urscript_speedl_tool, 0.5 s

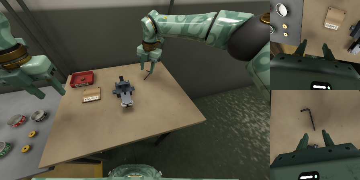R 67 314 418, 1 100 0, 83 -1 -56, 48. L -286 242 190, 0 100 -1, 97 0 25, 54. Base. Camera 390, 0 76 65, 100 0 0

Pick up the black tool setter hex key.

speedl(in_tool([-0.002, -0.008, 0.089, 0.00, 0.00, -0.02]), a=5) # right
rq_move(199) # right
speedl(in_tool([0.000, 0.000, 0.000, 0.00, 0.00, 0.00]), a=5) # left
rq_move(129) # left
set_base([0.000, 0.000, 0.000])
